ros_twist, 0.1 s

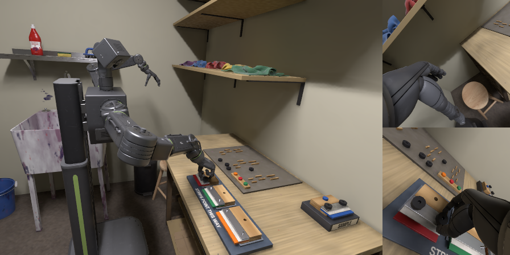R 438 -357 57, 1 0 -100, 99 -17 1, 17, tips 11 18 105, 15 58 106, 6 37 59, -8 34 53, -18 33 47. L 379 449 372, 0 0 -100, -100 0 0, 81, tips 13 10 103, 18 -89 104, 3 -90 105, -11 -90 102, -24 -88 86. Base. Camera 27 -1065 559, 39 87 -31, 92 -40 6

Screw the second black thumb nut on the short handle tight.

right_twist: {linear: {x: 0.000, y: 0.000, z: 0.000}, angular: {x: 0.00, y: 0.00, z: 0.00}}
right_gripper: {position: 0.009}
right_thumb: {thumb_x: -0.044, thumb_y: 0.033, thumb_z: 0.000}
right_index: {index_x: 0.037, index_y: -0.034, index_z: 0.001}
right_middle: {middle_x: 0.000, middle_y: 0.000, middle_z: 0.000}
right_ring: {ring_x: 0.000, ring_y: 0.000, ring_z: 0.000}
right_little: {little_x: 0.000, little_y: 0.000, little_z: 0.000}
left_twist: {linear: {x: 0.000, y: 0.000, z: 0.000}, angular: {x: 0.00, y: 0.00, z: 0.00}}
left_gripper: {position: 0.081}
left_thumb: {thumb_x: 0.000, thumb_y: 0.000, thumb_z: 0.000}
left_index: {index_x: 0.000, index_y: 0.000, index_z: 0.000}
left_middle: {middle_x: 0.000, middle_y: 0.000, middle_z: 0.000}
left_ring: {ring_x: 0.000, ring_y: 0.000, ring_z: 0.000}
left_little: {little_x: 0.000, little_y: 0.000, little_z: 0.000}
cmd_vel: {linear: {x: 0.000, y: 0.000}, angular: {z: 0.00}}
